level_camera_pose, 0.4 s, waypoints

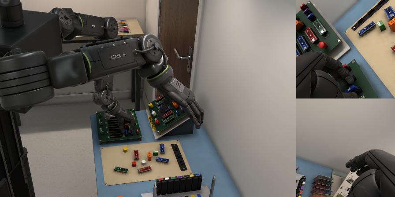R 96 517 727, 0 100 0, 97 0 -24, 81, tips 13 -10 103, 18 89 104, 3 90 105, -11 90 102, -24 88 86. L -69 972 1255, 1 100 -3, -98 0 -21, 16, tips 13 -27 105, 20 -52 105, 5 -57 106, -8 -34 55, -18 -33 50. Base. Camera 1020, 2 54 84, 100 -3 0
R524629432500600500597500476081t500500500i500500500m500500500r500500500l500500500 L483743564501600497402500479016t500500500i500500500m500500500r500500500l500500500 B500500500

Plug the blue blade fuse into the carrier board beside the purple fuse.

L483743564500600500402500480017m501497501
